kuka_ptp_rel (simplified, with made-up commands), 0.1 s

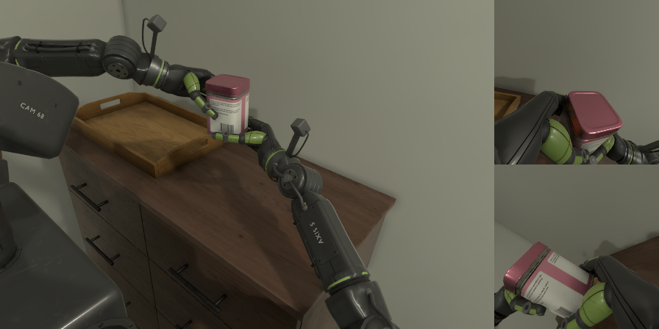R joints 70 27 -60 96 -73 21 -118, 506 96 1011, -32 94 8, 94 33 -2, 93, tips 15 -7 124, 21 100 126, 4 101 125, -12 101 121, -27 100 105. L joints -37 125 61 114 95 -35 100, 499 106 1058, 18 -82 -55, -97 -23 2, 68, tips 9 -9 124, 21 -91 126, 4 -91 126, -12 -91 121, -28 -103 103. Torso joints 217. Camera 4 -365 1338, 66 53 -53, 65 -76 5

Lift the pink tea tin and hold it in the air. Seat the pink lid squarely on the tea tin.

R: GRIP(83.6)
R: SET_thumb({thumb_x 0.0, thumb_y 2.4, thumb_z -0.1})
R: SET_index({index_x 0.0, index_y -2.0, index_z 0.0})
R: SET_middle({middle_x 0.0, middle_y -2.5, middle_z 0.0})
R: SET_ring({ring_x 0.0, ring_y -2.9, ring_z 0.0})
R: SET_little({little_x 0.2, little_y -3.2, little_z 1.4})
L: GRIP(52.4)
